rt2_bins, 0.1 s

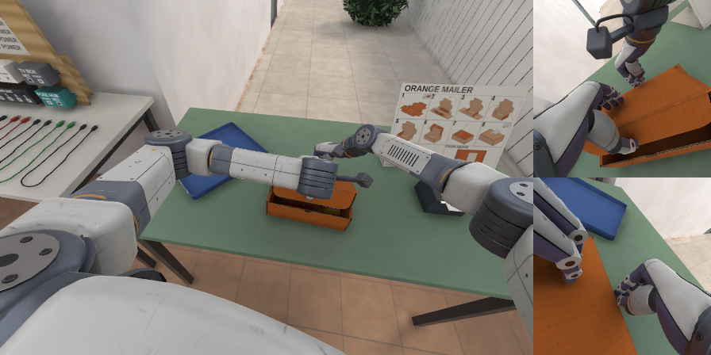R 647 68 846, -18 12 -98, 56 83 0, 0, tips 13 43 124, 21 52 126, 4 52 125, -12 51 121, -27 53 109. L 521 72 913, 12 3 -99, -94 -32 -12, 72, tips 15 -5 124, 21 -92 125, 4 -91 125, -13 -92 121, -27 -93 108. Base. Head 24 51. Camera 119 30 1409, 58 25 -77, 40 -92 0

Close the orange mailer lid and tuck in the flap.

0 128 128 128 128 128 128 255 128 128 128 128 128 128 128 128 128 128 128 128 128 128 128 127 128 124 130 124 128 102 128 128 128 128 128 128 128 128 128 128 128 128 128 128 128 128 128 128 128 128
